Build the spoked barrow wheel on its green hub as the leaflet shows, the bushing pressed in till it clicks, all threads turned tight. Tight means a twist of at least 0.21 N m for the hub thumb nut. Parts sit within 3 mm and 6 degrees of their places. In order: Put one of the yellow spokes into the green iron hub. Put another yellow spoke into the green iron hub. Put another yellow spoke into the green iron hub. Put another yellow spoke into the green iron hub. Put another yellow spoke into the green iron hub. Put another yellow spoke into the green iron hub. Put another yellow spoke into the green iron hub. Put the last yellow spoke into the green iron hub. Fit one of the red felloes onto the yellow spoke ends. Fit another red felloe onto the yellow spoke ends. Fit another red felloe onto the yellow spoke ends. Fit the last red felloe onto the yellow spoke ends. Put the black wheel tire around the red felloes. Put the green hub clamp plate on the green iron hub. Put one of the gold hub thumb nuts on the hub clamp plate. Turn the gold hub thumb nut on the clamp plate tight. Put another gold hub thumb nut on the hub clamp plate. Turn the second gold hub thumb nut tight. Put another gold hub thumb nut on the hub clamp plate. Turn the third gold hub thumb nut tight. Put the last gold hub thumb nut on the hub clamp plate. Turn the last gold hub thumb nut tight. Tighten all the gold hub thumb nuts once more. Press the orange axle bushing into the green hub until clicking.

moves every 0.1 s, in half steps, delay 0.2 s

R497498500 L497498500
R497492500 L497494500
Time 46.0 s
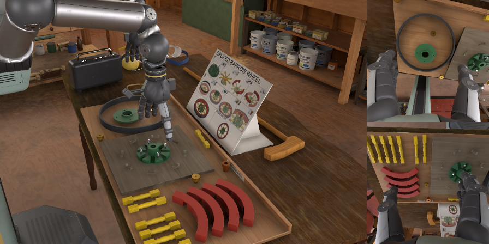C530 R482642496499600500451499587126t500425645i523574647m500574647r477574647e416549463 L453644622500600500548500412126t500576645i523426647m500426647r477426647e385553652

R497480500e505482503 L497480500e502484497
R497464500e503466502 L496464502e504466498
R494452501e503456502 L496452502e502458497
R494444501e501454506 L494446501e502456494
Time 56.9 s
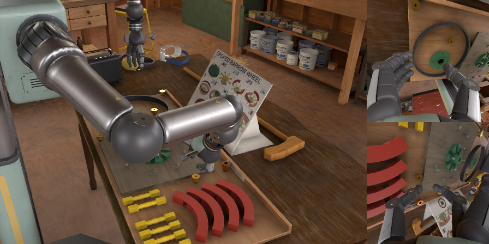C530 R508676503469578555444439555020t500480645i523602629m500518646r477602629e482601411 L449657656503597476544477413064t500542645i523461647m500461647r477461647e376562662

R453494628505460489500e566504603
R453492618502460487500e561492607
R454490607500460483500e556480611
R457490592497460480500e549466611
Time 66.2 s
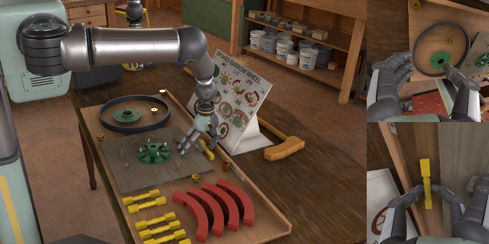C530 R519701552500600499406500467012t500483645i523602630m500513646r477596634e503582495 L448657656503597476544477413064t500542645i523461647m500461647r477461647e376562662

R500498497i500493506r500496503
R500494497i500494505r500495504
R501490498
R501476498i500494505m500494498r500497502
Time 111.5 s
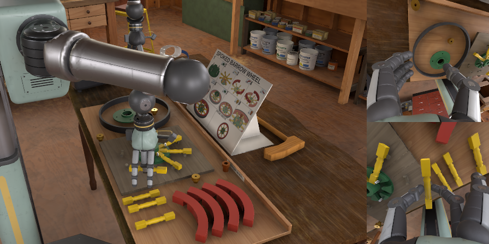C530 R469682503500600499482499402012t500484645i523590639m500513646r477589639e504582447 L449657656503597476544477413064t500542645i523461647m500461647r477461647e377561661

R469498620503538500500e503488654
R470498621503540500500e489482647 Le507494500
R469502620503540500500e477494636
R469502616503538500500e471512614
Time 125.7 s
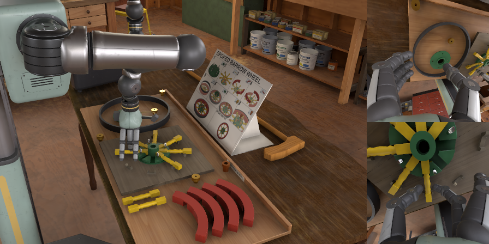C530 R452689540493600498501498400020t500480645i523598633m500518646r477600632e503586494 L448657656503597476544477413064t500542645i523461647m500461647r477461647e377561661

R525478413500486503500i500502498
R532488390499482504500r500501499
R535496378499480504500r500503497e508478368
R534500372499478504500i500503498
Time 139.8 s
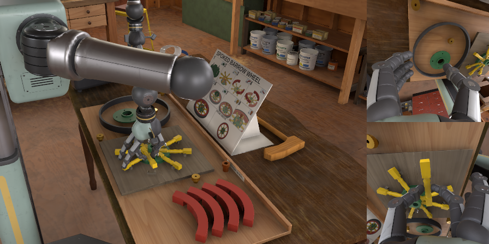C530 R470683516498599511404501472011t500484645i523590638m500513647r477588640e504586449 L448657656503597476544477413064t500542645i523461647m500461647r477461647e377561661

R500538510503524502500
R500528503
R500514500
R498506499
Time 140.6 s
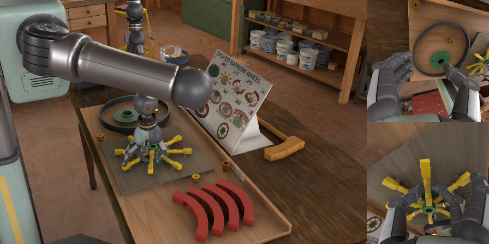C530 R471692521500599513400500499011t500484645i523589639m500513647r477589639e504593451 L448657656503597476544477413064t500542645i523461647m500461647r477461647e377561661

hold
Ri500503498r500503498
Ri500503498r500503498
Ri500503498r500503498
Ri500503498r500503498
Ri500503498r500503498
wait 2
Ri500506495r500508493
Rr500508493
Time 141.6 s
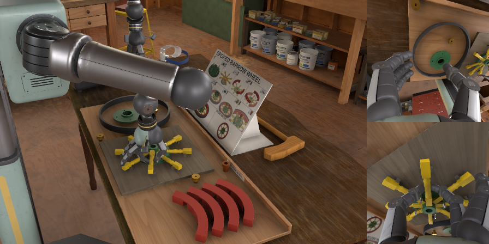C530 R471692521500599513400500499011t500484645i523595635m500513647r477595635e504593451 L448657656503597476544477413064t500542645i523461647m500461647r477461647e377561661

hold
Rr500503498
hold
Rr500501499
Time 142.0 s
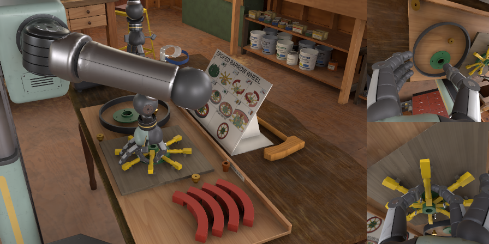C530 R471692521500599513400500499011t500484645i523600630m500513647r477603629e504593451 L448657656503597476544477413064t500542645i523461647m500461647r477461647e377561661

hold
hold
R500502497502502501500
R500506497502504504500
R500506497
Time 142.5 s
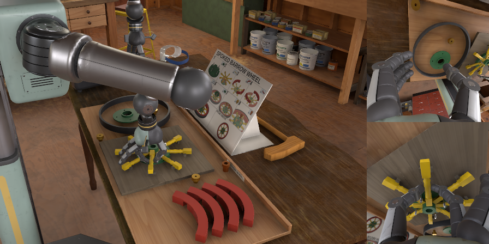C530 R471692521500599513400500499011t500484645i523600630m500513647r477603628e504593451 L448657656503597476544477413064t500542645i523461647m500461647r477461647e377561661

R498506499
R496506499
R496506499
R501504498
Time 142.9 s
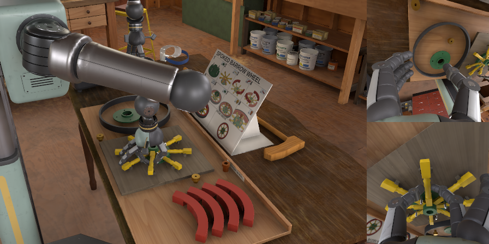C530 R471694521498599514400498501011t500484645i523600630m500513647r477603628e503595450 L448657656503597476544477413064t500542645i523461647m500461647r477461647e377561661

R501506498
R500510500
R498508499
R497504500
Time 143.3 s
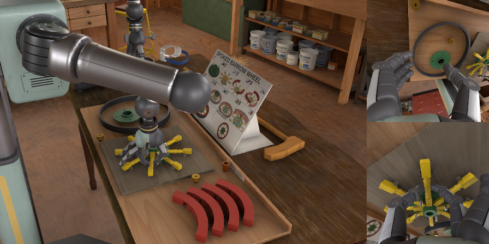C530 R471696521498599514400498501011t500484644i523600630m500513647r477603628e503596450 L448657656503597476544477413064t500542645i523461647m500461647r477461647e377561661

hold
hold
hold
Rt500502499m500497499
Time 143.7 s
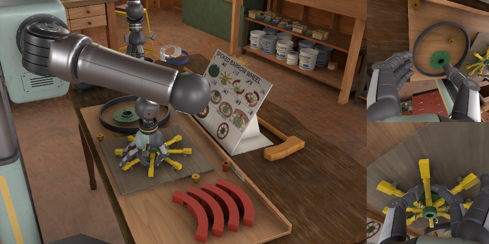C530 R471696521498599514400498501011t500484645i523600630m500512647r477603628e503596450 L448657656503597476544477413064t500542645i523461647m500461647r477461647e377561661

R498498499t500501500m500499500
R498496499t500499500m500501500
R498494499
R498488499t500499500m500501500
R498480499t500499500m500502500
R498474499t500497500m500504500
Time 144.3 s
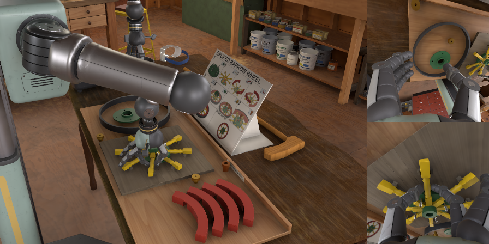C530 R471695522498599514400498501014t500482645i523600630m500514647r477603628e503595450 L448657656503597476544477413064t500542645i523461647m500461647r477461647e377561661

R500470497t500498500i500501499m500505500r500500501
R500466497i500501500
R500464497i500502499m500502500r500499501
R500472497
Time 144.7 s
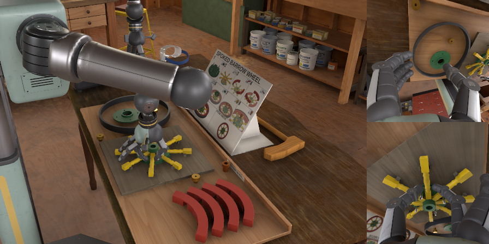C530 R471689522498599514400498500020t500480645i523601630m500518647r477604628e504592450 L448657656503597476544477413064t500542645i523461647m500461647r477461647e377561661

R498480499r500499501
R500488497
hold
hold
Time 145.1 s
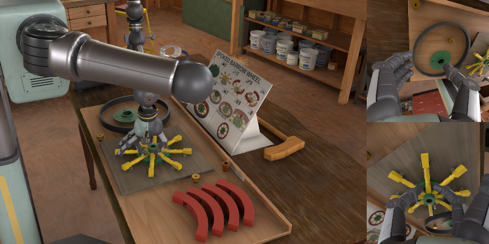C530 R471684522498599514400498501021t500480645i523602629m500518647r477603629e504589450 L448657656503597476544477413064t500542645i523461647m500461647r477461647e377561661

hold
Rt500497501i500499501m500503501r500498501
Rt500484505i500492507m500516504r500492507
Rt500467505i500482512m500536504r500482512
Rt500452501i500475516m500543501r500476515
Rt500456496i500478512m500541496r500478512
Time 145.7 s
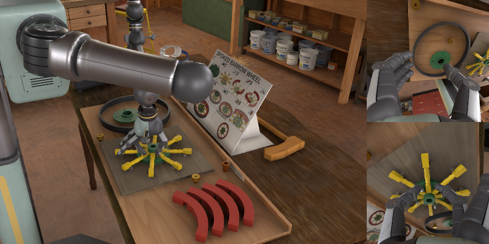C530 R471684522498599514400498501061t500462650i523592637m500540652r477592638e504589450 L448657656503597476544477413064t500542645i523461647m500461647r477461647e377561661

hold
Rt500484495
hold
hold
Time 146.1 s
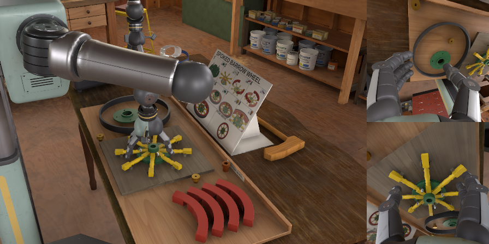C530 R471684522498599514400498501126t500428646i523575646m500572647r477575646e504589450 L448657656503597476544477413064t500542645i523461647m500461647r477461647e377561661

R509498494502512501500t500502499i500496500m500498499r500496500e497492493
R521498488500526503500t500506500i500493500m500494500r500493500
R539498479498544506500t500509500i500490500m500491500r500490500
R556500473497562508500t500510500i500490500m500490500r500490500
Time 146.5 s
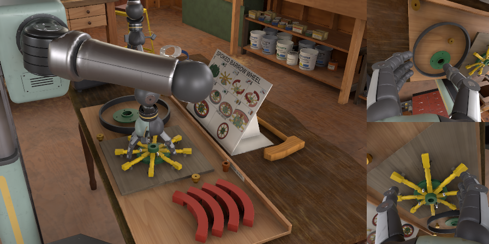C530 R473684521498599514401497510125t500428645i523570647m500570647r477570647e504588448 L448657656503597476544477413064t500542645i523461647m500461647r477461647e377561661

R568500467496576509500t500509500i500489500m500489500r500489500
R575498463496586509500t500508500i500489500m500489500r500489500
R578498462494588508500t500506500i500489500m500489500r500489500e490490469
R577498464494588508500t500506500i500489500m500489500r500489500e493488475
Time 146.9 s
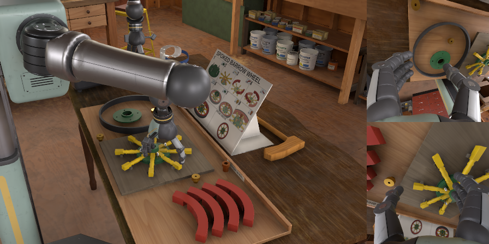C530 R488684514499599511421492561101t500439646i523557647m500558647r477558647e501587439 L448657656503597476544477413064t500542645i523461647m500461647r477461647e377561661

R580498463495590507500t500506500i500489500m500489500r500489500
R578498462497590505500t500507499i500489500m500489500r500489500
R578498462497588505500t500508499i500488500m500489500r500489500
R580498463495590504500t500509500i500488500m500489500r500488500
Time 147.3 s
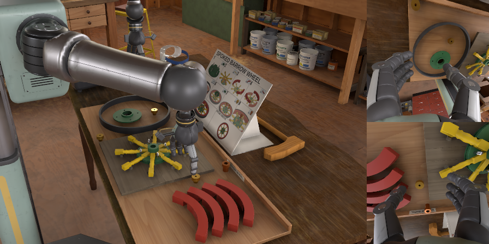C530 R505684506499600507477492597082t500445646i523545647m500545647r477545647e500585433 L448657656503597476544477413064t500542645i523461647m500461647r477461647e377561661

R577498464495588504500t500510500i500488500m500488500r500488500
R577498464496588502500t500510500i500489500m500488500r500488500e504496508
R577498464497588500500t500510500i500495500m500495500r500495500
R577498464496588499500t500510500i500495500m500495500r500495500
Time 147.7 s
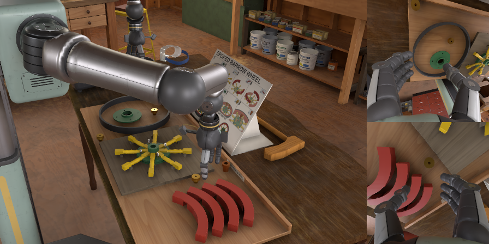C530 R523684498499600504543497590059t500455645i523531647m500532647r477531647e499585433 L448657656503597476544477413064t500542645i523461647m500461647r477461647e377561661

R570506467496580499500t500511500
R557514474497566498500t500512500
R538520481498546499500t500503499i500498499m500497499r500497499
R524520487498528499500t500507498i500495499m500495499r500495499
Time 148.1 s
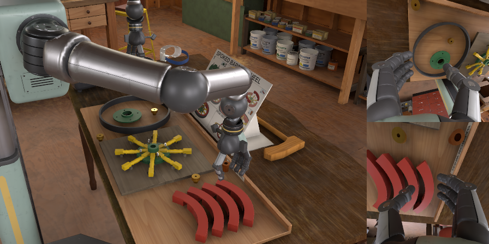C530 R539686492500600500586500551044t500466645i523527647m500527647r477527647e500587436 L448657656503597476544477413064t500542645i523461647m500461647r477461647e377561661

R509512494498512499500t500503500i500500499m500500499r500500499
R501504498t500504500i500499500m500499500r500499500
R498500499501500498500i500502500m500502500r500502500
Rt500501500
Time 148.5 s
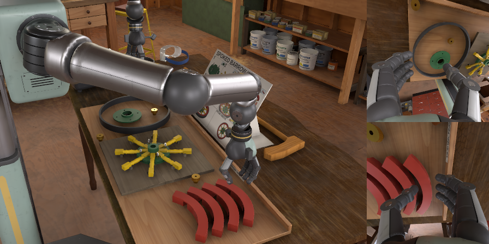C530 R542689490500600499592501539037t500471645i523525646m500525646r477525646e501589438 L448657656503597476544477413064t500542645i523461647m500461647r477461647e377561661

hold
hold
R506508477500496500500
R512518459500494500500
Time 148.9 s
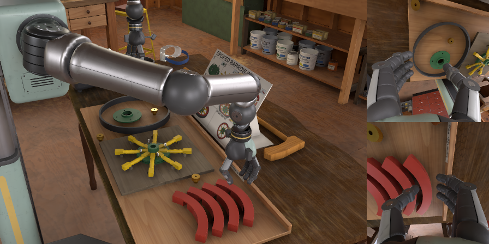C530 R542689490500600500592500539037t500472645i523526646m500526646r477526646e501589437 L448657656503597476544477413064t500542645i523461647m500461647r477461647e377561661

R509524463500496500500
R506524477500496500500
R503526490e501506508
R500524497
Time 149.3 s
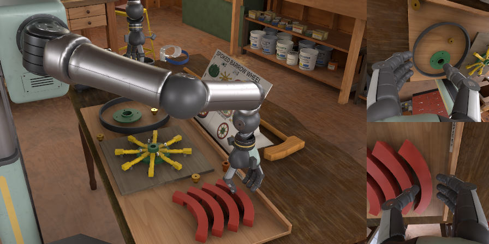C530 R545694483500600500591500542037t500472645i523526646m500526646r477526646e499591435 L448657656503597476544477413064t500542645i523461647m500461647r477461647e377561661

R500514500
hold
hold
hold
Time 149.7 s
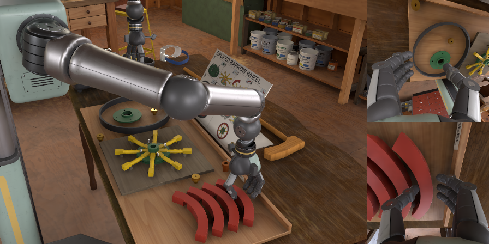C530 R545698483500600499591500542037t500472645i523526646m500526646r477526646e500592436 L448657656503597476544477413064t500542645i523461647m500461647r477461647e377561661

Rt500503500i500498500m500497500r500497500
Rt500505500i500496500m500496500r500496500
Rm500496500
Rt500499500i500496500m500496500r500496500
Rt500498500i500496500m500496500r500496500
Rt500498500m500496500r500496500
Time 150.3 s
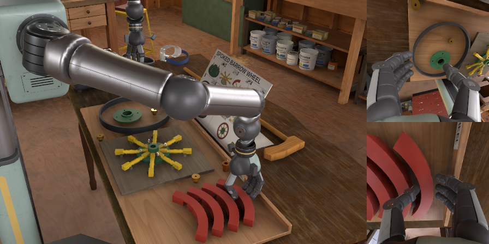C530 R545698483500600499591500542030t500475645i523523646m500523646r477522646e500592436 L448657656503597476544477413064t500542645i523461647m500461647r477461647e377561661

Ri500496500m500496500r500496500
Ri500496500m500501500r500496500
Rr500496500
Ri500496500m500502500r500496500
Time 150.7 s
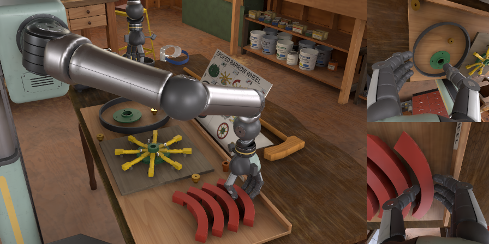C530 R545698483500600500591500542028t500473645i523519646m500519646r477518646e500592436 L448657656503597476544477413064t500542645i523461647m500461647r477461647e377561661

Ri500496500r500501500
hold
Rt500505499i500499500m500498500r500498500
Rt500515496i500495498m500493498r500492498
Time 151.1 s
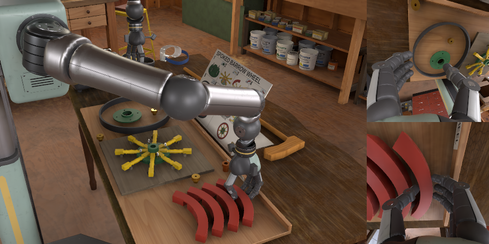C530 R545698483500600499591500542031t500473645i523515646m500521647r477517646e500592436 L448657656503597476544477413064t500542645i523461647m500461647r477461647e377561661

Rt500524491i500490496m500488496r500487496
Rt500526490i500487495m500488496r500486495
R498490499t500525489i500485494m500488496r500485494
R498474499
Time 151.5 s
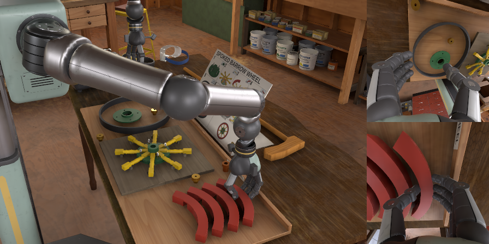C530 R545698483500600500591500542024t500476644i523515646m500517646r477516646e500592436 L448657656503597476544477413064t500542645i523461647m500461647r477461647e377561661

R492452501500496500500
R482430504500488500500t500524490
R465424512500472500500
R443438521499454502500e498460486
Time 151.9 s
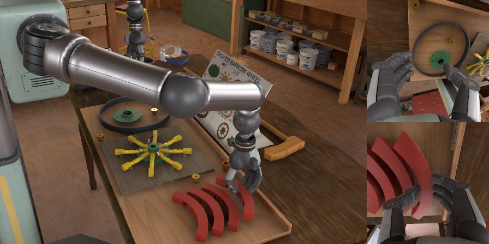C530 R543688484500600500589500546023t500477644i523515646m500517646r477516646e499587433 L449657656503597476544477413064t500542645i523461647m500461647r477461647e377561661

R424460532499438502500e500460493
R410482537499426502500e501476498
R403496539499420502500e502494504
R405498541499420502500e508486516
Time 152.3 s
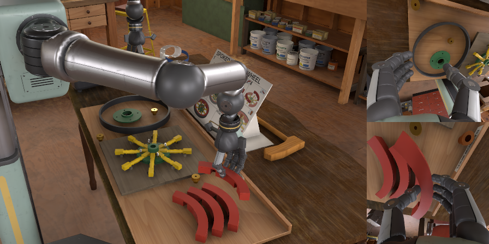C530 R528679490500600500560500580023t500477644i523515646m500517646r477516646e498580429 L448657656503597476544477413064t500542645i523461647m500461647r477461647e377561661

R401500540499418502500e515480528
R402500541499420502500
R402500541499420502500
R405500541499420502500
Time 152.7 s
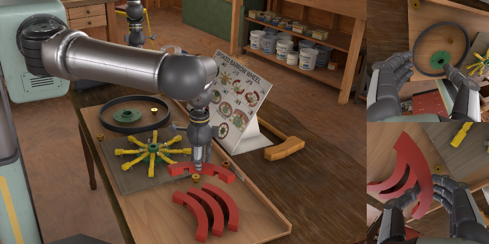C530 R506679500500600500502500600023t500477644i523515646m500517646r477516646e500577433 L448657656503597476544477413064t500542645i523461647m500461647r477461647e377561661

R405500541499420502500e525486562
R402498541499418502500e525476579
R405498541500420500500e523488585
R403500539500420500500
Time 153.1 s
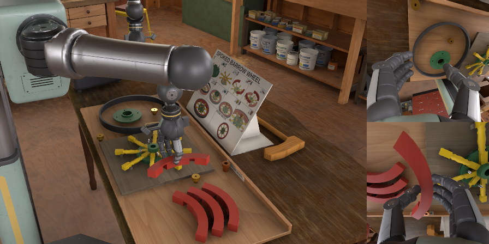C530 R485679509500600500443500582023t500477644i523515646m500517646r477516646e504575446 L449657656503597476544477413064t500542645i523461647m500461647r477461647e377561661

R402500541499420502500
R404498542499420502500
R404498542499418502500e499488632
R403500539500420500500e487478643
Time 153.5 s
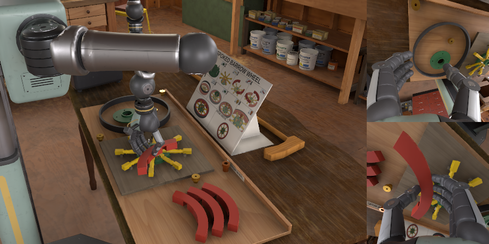C530 R464679518500600500406500535023t500477644i523515646m500517646r477516646e507577468 L448657656503597476544477413064t500542645i523461647m500461647r477461647e377561661

R409506538498424499500
R421516532497434500500
R441526524499450502500
R461530514502468501500
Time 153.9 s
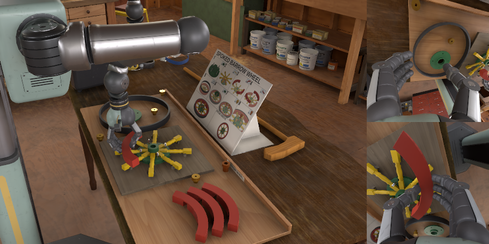C530 R444681527500600499402500478023t500477644i523515646m500517646r477516646e502577497 L448658656503597476544477413064t500542645i523461647m500461647r477461647e377561661

R481526506502484501500i500484494m500489497r500484494
R493516500
R498508499
R498504499501500498500
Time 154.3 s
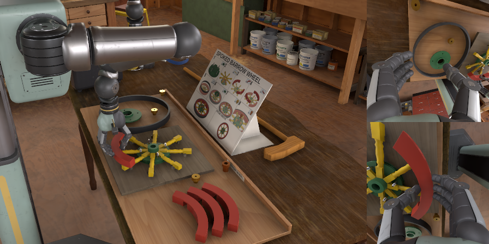C530 R439686529500600499407499463023t500476644i523515646m500517646r477515646e499583503 L448657656503597476544477413064t500542645i523461647m500461647r477461647e377561661

hold
hold
hold
R500500497
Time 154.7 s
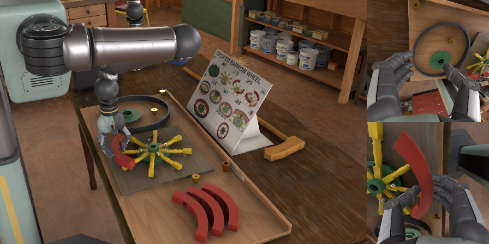C530 R439687529500600500407500463023t500476644i523515646m500517646r477515646e499583504 L448657656503597476544477413064t500542645i523461647m500461647r477461647e377561661

hold
hold
hold
R498498496500498503500
R499498492500494510500
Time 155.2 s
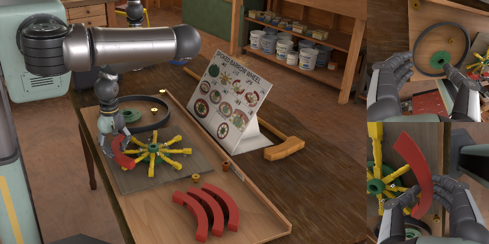C530 R439687529500600500407500463023t500476644i523515646m500517646r477515646e499583504 L448657656503597476544477413064t500542645i523461647m500461647r477461647e377561661

R499500487501490513500
R499502487499492512500
R499504492
R498504496
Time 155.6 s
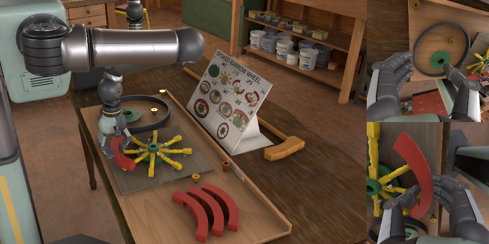C530 R439688527492600499409493458023t500476644i523515646m500517646r477515646e502584496 L448657656503597476544477413064t500542645i523461647m500461647r477461647e377561661

R500506497
R498506499
R498506499
Rt500523491i500483493m500488496
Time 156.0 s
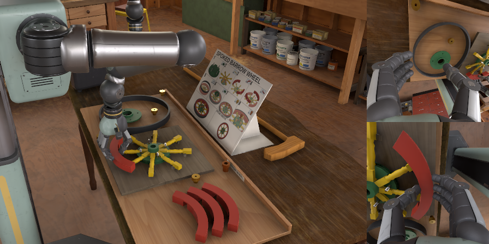C530 R438689527492600499410492458023t500477644i523515647m500517646r477516647e502585496 L448657656503597476544477413064t500542645i523461647m500461647r477461647e377561661

R500498497
hold
hold
hold
